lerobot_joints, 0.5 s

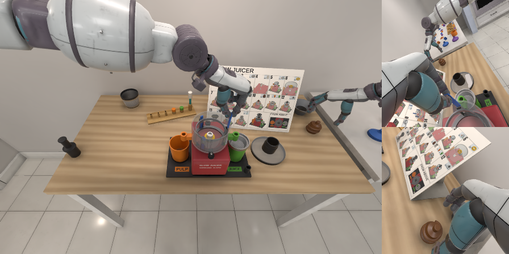R joints 71 64 -42 64 101 -65 -54, 760 -627 106, 0 2 -100, 77 64 1, 95, tips 21 0 153, 34 115 155, 9 116 155. L joints 128 30 -107 113 97 -33 1, 602 -134 273, 2 -11 -99, -19 98 -11, 0, tips 22 -48 153, 25 -67 155, 9 -56 79. Torso joints 464. Base. Head 0 48. Camera 203 -1 641, 67 0 -74, 0 -100 0
{"right_j1.pos": 71.1, "right_j2.pos": 63.7, "right_j3.pos": -41.6, "right_j4.pos": 63.9, "right_j5.pos": 100.7, "right_j6.pos": -65.4, "right_j7.pos": -54.1, "right_grip.pos": 80, "right_thumb_x.pos": 21.1, "right_thumb_y.pos": 0.1, "right_thumb_z.pos": 153.3, "right_index_x.pos": 34.2, "right_index_y.pos": 115.5, "right_index_z.pos": 154.8, "right_middle_x.pos": 8.9, "right_middle_y.pos": 115.9, "right_middle_z.pos": 154.7, "left_j1.pos": 128.4, "left_j2.pos": 30.4, "left_j3.pos": -106.7, "left_j4.pos": 112.8, "left_j5.pos": 96.6, "left_j6.pos": -33.5, "left_j7.pos": 1.4, "left_grip.pos": 0, "left_thumb_x.pos": 21.8, "left_thumb_y.pos": -47.6, "left_thumb_z.pos": 152.5, "left_index_x.pos": 24.6, "left_index_y.pos": -67.0, "left_index_z.pos": 155.4, "left_middle_x.pos": 8.7, "left_middle_y.pos": -56.3, "left_middle_z.pos": 78.5, "t1.pos": 463.9, "forward.pos": 0.0, "left.pos": 0.0, "turn_left.pos": 0.0, "pan.pos": 0.0, "tilt.pos": 48.0}

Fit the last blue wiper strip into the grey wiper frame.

{"right_j1.pos": 71.2, "right_j2.pos": 63.7, "right_j3.pos": -41.6, "right_j4.pos": 63.9, "right_j5.pos": 100.7, "right_j6.pos": -65.4, "right_j7.pos": -54.1, "right_grip.pos": 80, "right_thumb_x.pos": 20.9, "right_thumb_y.pos": 0.2, "right_thumb_z.pos": 153.3, "right_index_x.pos": 34.2, "right_index_y.pos": 115.1, "right_index_z.pos": 154.8, "right_middle_x.pos": 8.9, "right_middle_y.pos": 116.3, "right_middle_z.pos": 154.7, "left_j1.pos": 126.6, "left_j2.pos": 31.2, "left_j3.pos": -107.8, "left_j4.pos": 113.3, "left_j5.pos": 91.9, "left_j6.pos": -30.4, "left_j7.pos": 3.5, "left_grip.pos": 0, "left_thumb_x.pos": 23.3, "left_thumb_y.pos": -54.4, "left_thumb_z.pos": 150.5, "left_index_x.pos": 25.2, "left_index_y.pos": -59.4, "left_index_z.pos": 153.0, "left_middle_x.pos": 8.8, "left_middle_y.pos": -56.4, "left_middle_z.pos": 78.6, "t1.pos": 463.8, "forward.pos": 0.1, "left.pos": 0.1, "turn_left.pos": 0.0, "pan.pos": 0.0, "tilt.pos": 47.9}
